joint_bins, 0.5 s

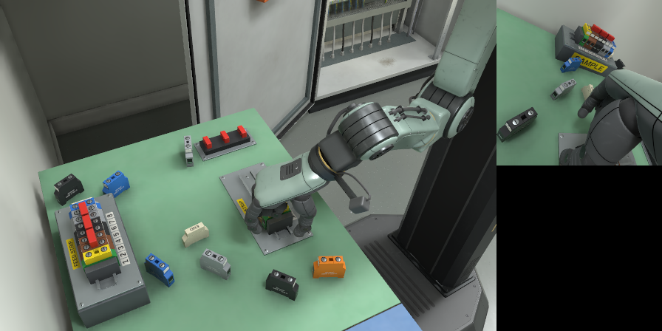R joints -17 5 116 -28 -94 41, 562 57 89, 0 -1 -100, 84 -55 1, 37, tips 20 18 149, 19 94 150, 8 53 89, -14 48 80. Torso joints 714. Base. Camera 867 487 794, -34 -61 -72, -87 49 0

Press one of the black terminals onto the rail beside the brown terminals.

96 164 75 96 95 210 82 128 128 128 128 128 128 128 128 128 128 128 128 128 128 128 128
